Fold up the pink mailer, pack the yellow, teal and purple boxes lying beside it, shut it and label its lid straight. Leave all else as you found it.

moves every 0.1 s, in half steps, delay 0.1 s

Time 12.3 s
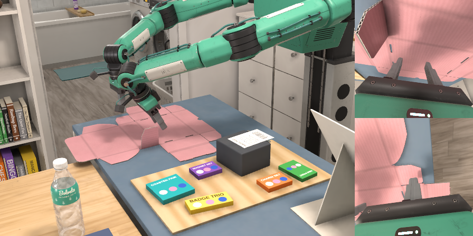C524 R438666651502600495457505590000e482590735 L477665610541589521456499590056e543588584

R494534518506500505500 L504522498
R502538501 L504516498
R501524498 L503514500
R503514500500500500500 L504514501
R503512500 L504518501
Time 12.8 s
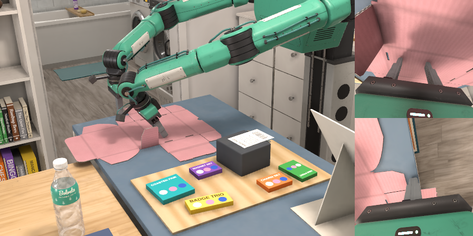C524 R436673656500600500456500590000e482593734 L477671610541589520456500590056e543591587

hold
hold
R507502485500498500500 L504522501
R511500473 L504524501
R510498475 L504526501
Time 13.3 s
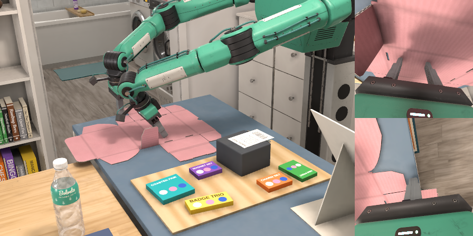C524 R437674654500600500456500590000e483594732 L477671610541589520456500590056e542591588

R504496488
R503486490492500497500
R505472486486500492500
R508466483477498487500
R511466479469498484500
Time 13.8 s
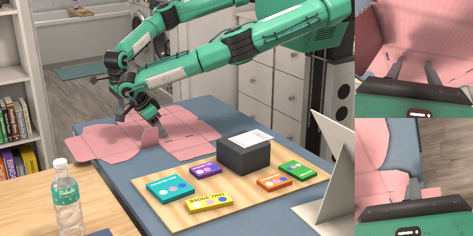C524 R438670653503600495456506590000e482593735 L477671610541589520456500590056e542592589

R515468471465500483500
R517470465468500483500
R523472454477498487500
R528474444486498495500
R533482434494500498500
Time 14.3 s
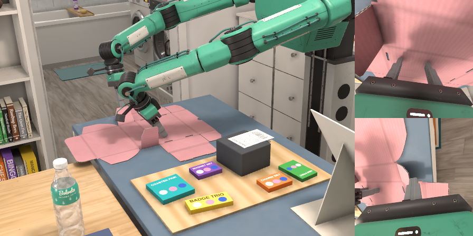C524 R442661644515594470457533584000e483595738 L477671610541589520456500590056e542592589

R528486444
R527498448
R527508448
R525522451
R521532456
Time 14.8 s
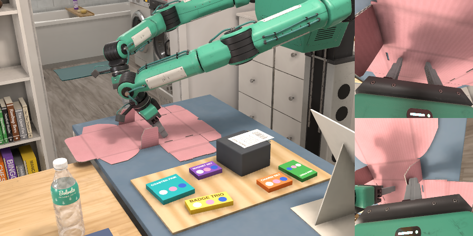C524 R448661631515594470458534584000e483596728 L477671610541589520456500590056e542592589

R517544465
R512548474
R507536488
R502518494
R498506499
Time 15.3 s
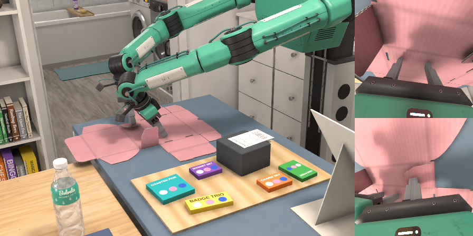C524 R452671624515594470458534584000e486600722 L477671610541589520456500590056e542592589

R500498500
R500472500
R500444500
R498426499
R501432498
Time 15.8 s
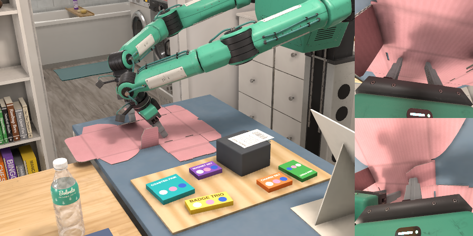C524 R452663625515594470458534584000e484596724 L477671610541589520456500590056e542592589

R501456496
R501484498
hold
hold
hold
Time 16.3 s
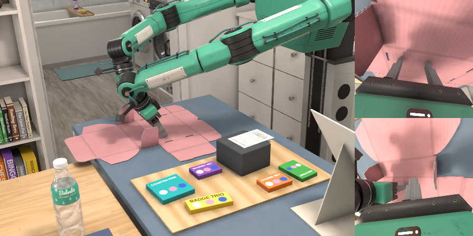C524 R452655624515594470458534584000e483593725 L477671610541589520456500590056e542592589

hold
R498502499
hold
R498502499
hold
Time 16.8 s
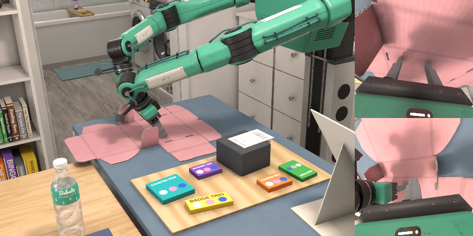C524 R452655624515594470458534584000e483593725 L477671610541589520456500590056e542592589

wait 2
R544504531508524496500
R590506564515548494500e490492588
R609508581517558491500
R608506576517560491500
R609512559520560490500
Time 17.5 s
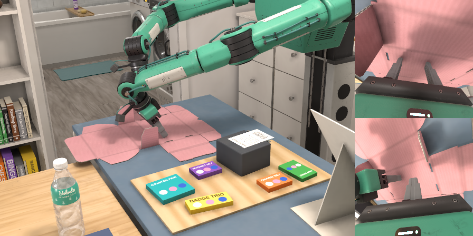C524 R469656637510596475489527596000e482592743 L477671610541589520456500590056e542592588

R609514539519560492500
R596514516516560495500
R584516502515562497500
R577516486514562498500
R578518477514562498500
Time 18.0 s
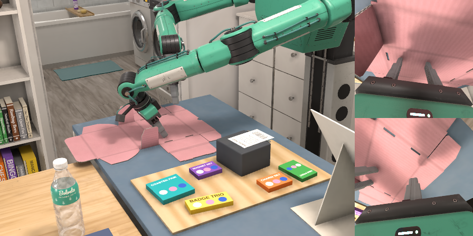C524 R495660643504599485544512589000e483595742 L477671610541589520456500590056e542592589

R580518471514560501500
R579518470514560501500
R580520468513562500500
R573522470513558500500
R546532480508536499500
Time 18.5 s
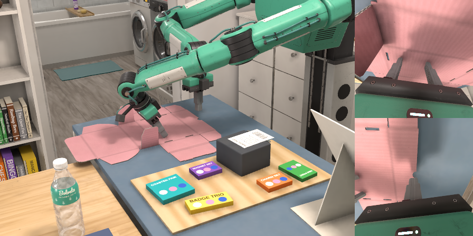C524 R516664635500600497585502553000e487604723 L477671610541589520456500590056e542592589

R516542492503512500500
R500538500500502500500
R499526502
R498518499
R498514499
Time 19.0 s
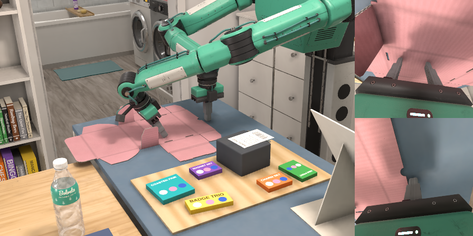C524 R520673633500600500590500544000e489608721 L477671610541589520456500590056e542592589

R498510499
hold
hold
R488506493
R476502489
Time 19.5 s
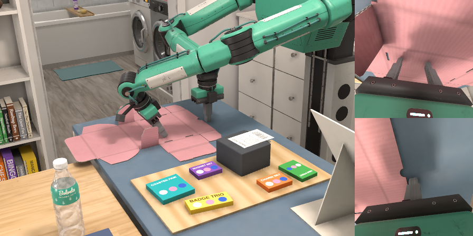C524 R520673633500600500590500544000e489608721 L477671610541589520456500590056e542592589

R476502489
R486500495
R489488494497500508500
R486476495492500517500
R482466491486500525500
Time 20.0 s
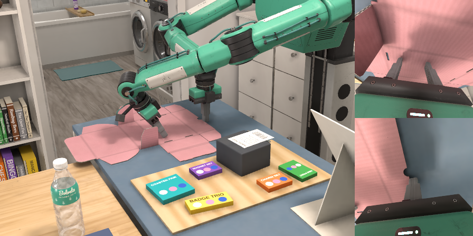C524 R518670632494600497589506544000e488606720 L477671609541589520456500590056e542592589

R479464489484500531500
R473466486482500534500
R466468482482502534500 L508526503
R453468476484502531500
R440470469486500527500
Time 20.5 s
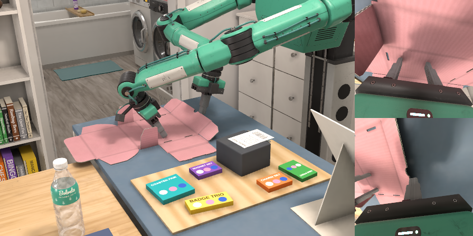C524 R513662630471595485585533542000e486601720 L477671609540589520456500590056e542592589

R431482465486500527500
R433492466485500529500
R436502468485500529500
R439512471485500526500
R445524473487502523500
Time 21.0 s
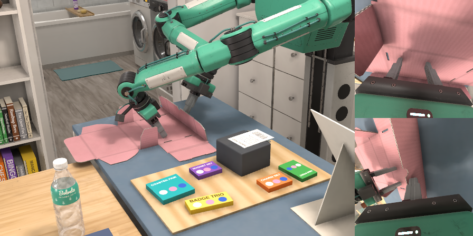C524 R497661622450583474574556537000e486599719 L477671609541589520456500590056e542592589

R451530478491502518500
R470520487496500512500
R484508495498500506500
hold
hold
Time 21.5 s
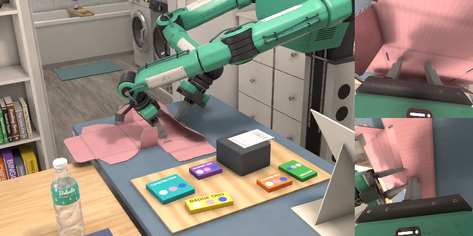C524 R492665619443577471569564534000e487601718 L477671609540589520456500590056e542592589

R488504496
hold
hold
hold
hold
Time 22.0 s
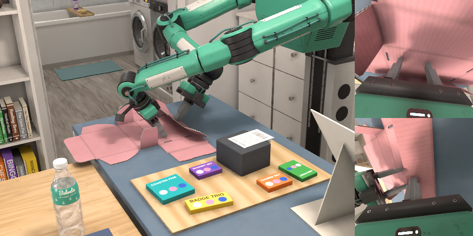C524 R492665619443577471569564534000e487601718 L477671609540589520456500590056e542592589

hold
R507472510503502492500
R525440524509500485500
R531430539513496480500
R527440551516488482500
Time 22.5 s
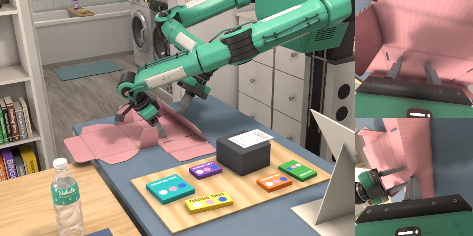C524 R497654625453585476575553539000e484596721 L477671609541589520456500590056e542591589

R515460562525468491500
R502480570530448500500
R494490576530438503500e483440568
R492496582532438504500
R490498585532438504500
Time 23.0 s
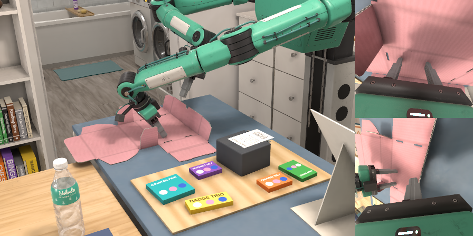C524 R497650644463590479544538581000e480582737 L477671609541589520456500590056e542591589

R490498585532438504500
R489498580532438504500
R491506571532438504500
R488528559530438503500
R485554546526438502500
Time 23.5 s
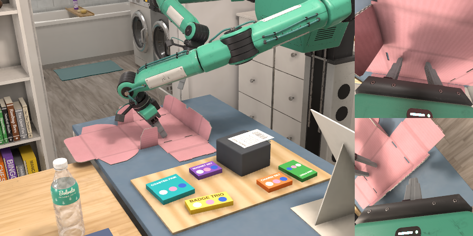C524 R494652662469594484495515599000e480572754 L477671609541589520456500590056e542591589

R483572532524438501500e502500507
R479576521523442503500
R461546508516462502500
R443510499507484500500
R435486480
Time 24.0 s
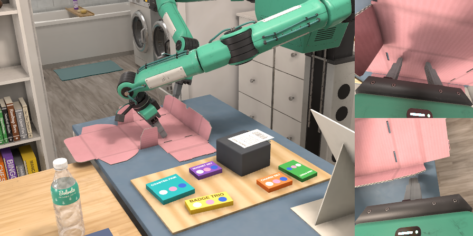C524 R485665667474596487456500590000e481571756 L477671609541589520456500590056e542592589

R442480460
R460480441
R479482429
R506488424
R529496429e497504425
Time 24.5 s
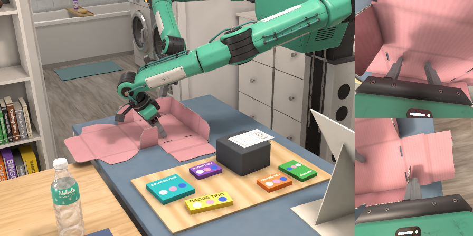C524 R478661651474596487456500590000e479569744 L477671609541589520456500590056e542591588

R550506442e499504436
R557510458
R541510479
hold
hold
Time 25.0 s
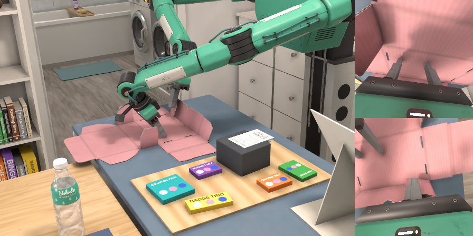C524 R487662644474596487456500590000e479571733 L477671609541589520456500590056e542591589

R500500500
hold
hold
R497468513502500497500
R490438525503500492510
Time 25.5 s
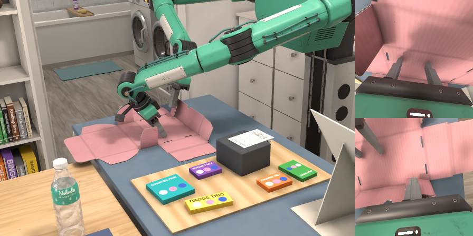C524 R486658645475596488456500590000e479570734 L477671609541589520456500590056e542591589

R472426529504500488500
R455440523505500484526 L508526503498500503500
R431460508506500479500 L504524501491500518500
R414480494505498476513 L501522498482500534500
R405494480508498476500 L500522497477500543500e531462423
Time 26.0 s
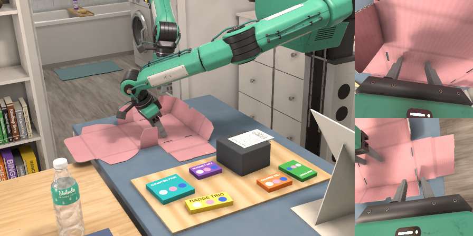C524 R470646648492599492455504589044e479563742 L477671609525596512456500590056e546588579

R403502468511500476500 L498524496476500547500e530458435
R407510456513500477500 L501522496476500547500
R412518450516500479500 L502520497475500546500
R423518449515500484500 L504516498478500541500
R438516452513500487500 L504516498482500537500
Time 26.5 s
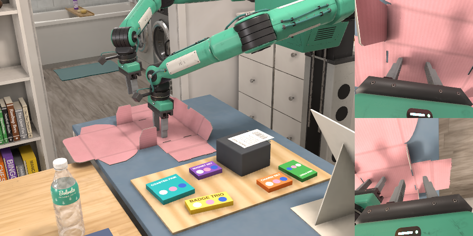C524 R447650637512599503456502590044e480571720 L476671609484598492456500590056e552575565

R448514460510500490500 L504516498484500531500
R468510476506498495500 L506516499490502520500e501494498
R487504490
R497500500
hold
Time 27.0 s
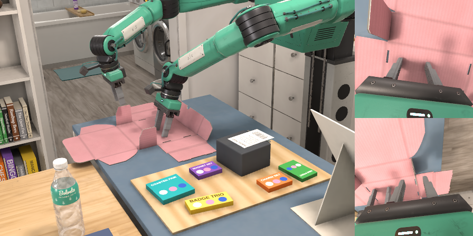C524 R441651633516598507455501590044e485575704 L476671609471595486456500590056e553571564

hold
hold
hold
R504498501
hold
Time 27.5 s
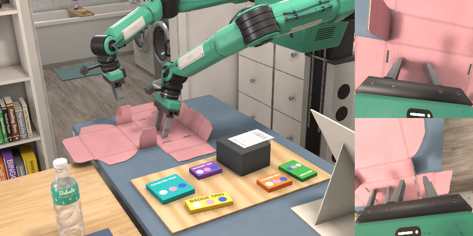C524 R441651633516599507455501590044e485575704 L476671609471595486456500590056e553571564

hold
hold
R497518498
R492536494
R490546493503500500500
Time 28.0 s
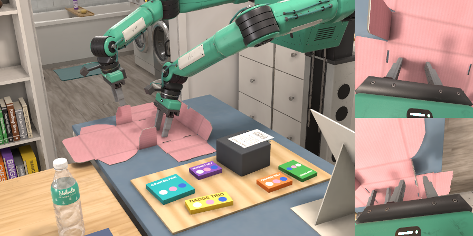C524 R440656632516598507455501590044e486578702 L476671609471595486456500590056e553571564

R492542494
R497524498
R500508500
hold
R502498501499498502460
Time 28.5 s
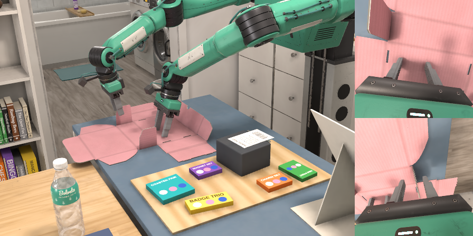C524 R439661632516598508455500590044e489582696 L476671609471595486456500590056e553571564

R502498501500498500460
R502498501500500500462
R504500501
hold
hold
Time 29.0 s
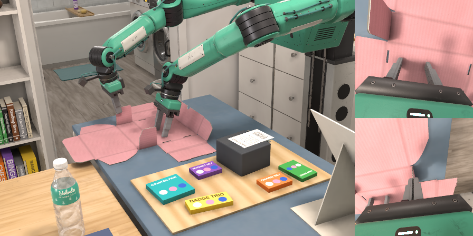C524 R439660632515598508455500589002e488582697 L476671609471595486456500590056e553571564

R503498502499500502500
R512490507495500509500
R523482513491500518500
R534480518490500520500
R540480520489500517500
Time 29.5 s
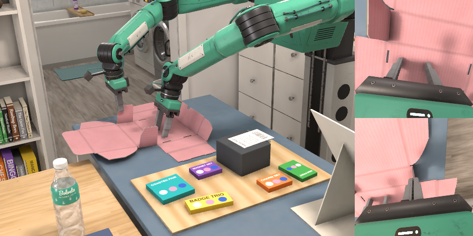C524 R442659634502600502456499590002e482575712 L476671610472595487457499590056e553571564

R542480517489498517500
R543484516489496517500
R545490514491496515500e493472542 Le494516508
R547496514491496515500
R547502514491494515500
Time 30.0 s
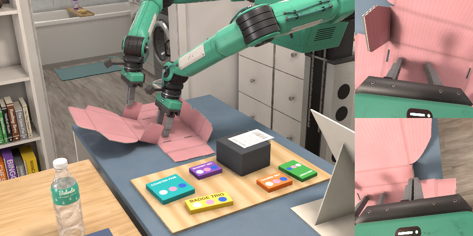C524 R451655639477597491458499591003e479566728 L477671610472595487457500590057e553571564

R549512515492494514500
R547522514492494514500
R546530515492494514500
R542540515493494512500
R539548512495494509500
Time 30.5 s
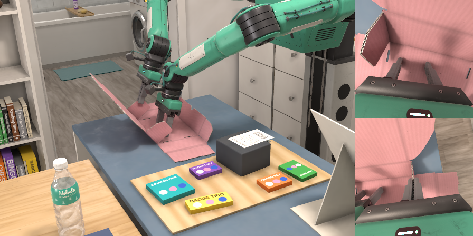C524 R459656643461590482457500591002e479565736 L477671610472595487457500590057e553571564

R534556511499494504500
R528562509
R518552503
R502538497
R495526494504496495500
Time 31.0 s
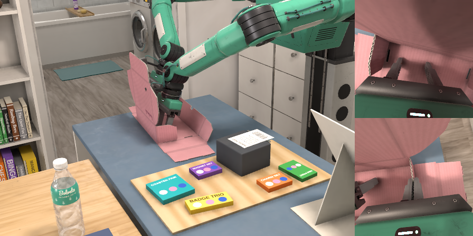C524 R466663646457588479456500590002e479569738 L477671610472595487456500590056e553572564

hold
hold
L516480502496512502500
R496522495 L533440510492524504504
L544408511490530507500e525428471
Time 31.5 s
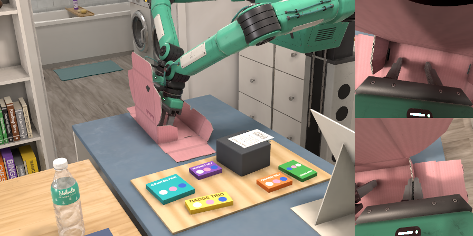C524 R465663645458588479455500590002e479570738 L480666610470594486464502593058e554567561

L550408511489532504510e528424474
R502518501 L542436505488542499500e525438481
L534466498487552490508
L529482492487556487500
L530490490485558486508
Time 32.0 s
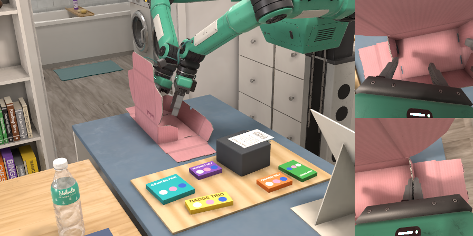C524 R465663645458588479455500590002e479570738 L491651610467594489509514599084e561552556

L530492488485558486500
L530494488487558487508e513476493
L531494486487558487500e516480489
L533494487487558487508e521504479
L531494486487556487500e523510477
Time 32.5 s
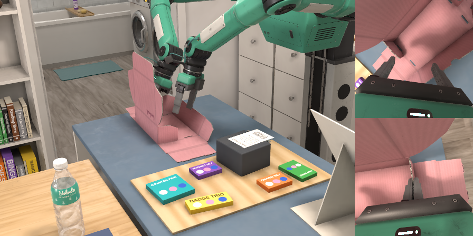C524 R465663645458588479455500590002e479569738 L498650607472596493555522580100e566548552

L531494486485556486508
L530496488485558486500
L524502488487554487500
L521522489490542490500e506528489
L513542490493526492500e503548487
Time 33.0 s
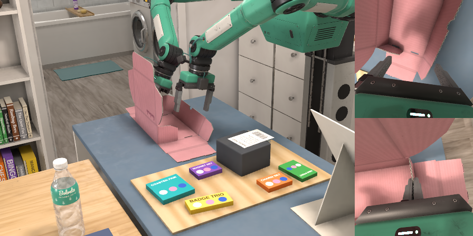C524 R465663645458588479455500590002e479569738 L505652603480598492589521541108e569548549

L494542485497512498500e495538496
L469526484e488522506
L458512483
L458506483500500500500
L473508486501500496500
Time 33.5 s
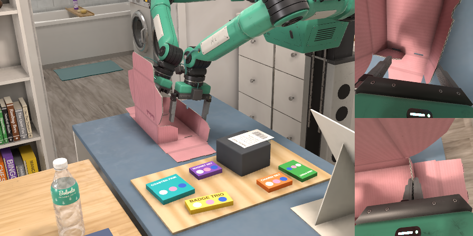C524 R465663645458588479455500590002e479569738 L498657600481598493590521537108e567555549

L489512494505500491500
L498516499
L498518499
L500516500
hold
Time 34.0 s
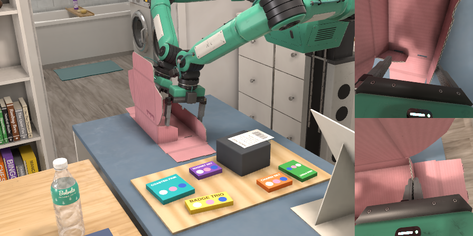C524 R465663645458588479456500590002e479570738 L497659599484599494591517538108e566557550

hold
L500518500
L500520500
hold
L500520500
hold
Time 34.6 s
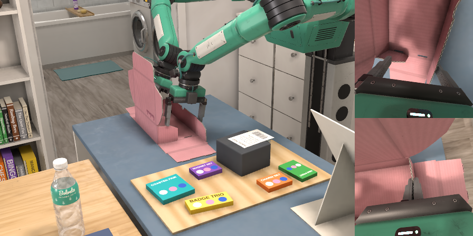C524 R465663645458588479456500590002e479570737 L497659599483598493591518538109e566557550

hold
R502510501501500498520
R504496501500500500500
R514456508 L500520500
R527424524501500498493
R512434540501500483500
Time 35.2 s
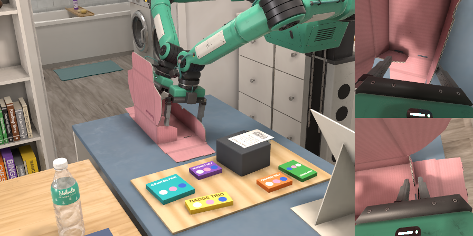C524 R467658646458588478456501590022e479565741 L496659599482598493591519538108e566557550

R485460552498500466492
R460482562497500455500
R449494567495498451494
R449508567492498451500
R453520567491498455500
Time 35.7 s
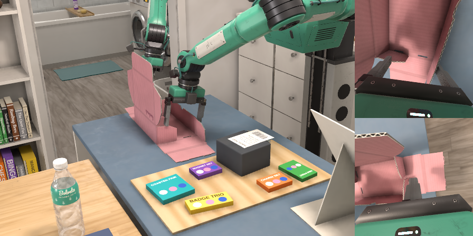C524 R461650661489596475458518589000e482563762 L496659599482598493591519538108e566557550

R459542567490498470500
R463560568487500485500e515544547
R470576562483500492500
R475578552480500493500
R485582536479500491500
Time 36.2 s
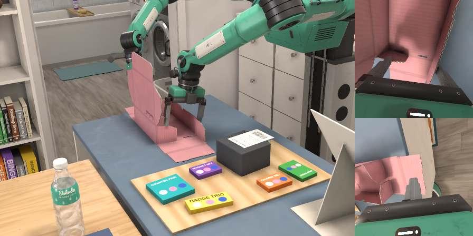C524 R450667680510592461463539584000e487576775 L496659599482598493591519538108e566557550

R490576520477500490500
R497548508485500493500
R500518503
hold
hold
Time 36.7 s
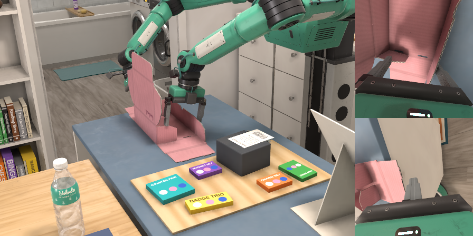C524 R449678683514586452465550579000e489586777 L496659599482598493591519538108e566557550

R506498479
R509494462
R511480463500498500500
R508464476500498500510
R507450480e496474499
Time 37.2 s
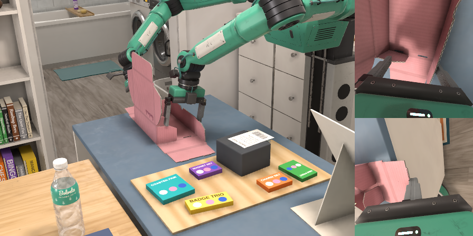C524 R450674678514587452464549579008e488584775 L496659599482598492591519538108e566557550

R511448479500500500522e492470494
R511450476503500500500
R514456473504500501517
R516464467
R522474459500500500514 L508518503503502492500
